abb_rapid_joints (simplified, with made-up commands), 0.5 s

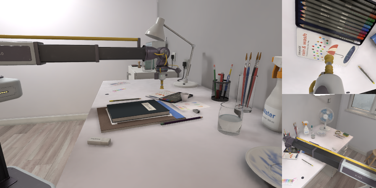R joints -41 89 223 211 0 -88 32, 735 605 40, 0 0 -100, 17 -99 0, 40. Torso joints 506. Camera 1026 -268 252, -42 87 -26, 90 43 -2
MoveAbsJ [-41.4,88.6,222.8,211.3,0.0,-88.5,31.9], v10, fine, tool0;
g_MoveTo 40.0;
Set_torso [506.0];

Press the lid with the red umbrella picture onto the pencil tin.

MoveAbsJ [-41.8,88.1,225.8,214.4,0.1,-87.8,32.3], v30, fine, tool0;
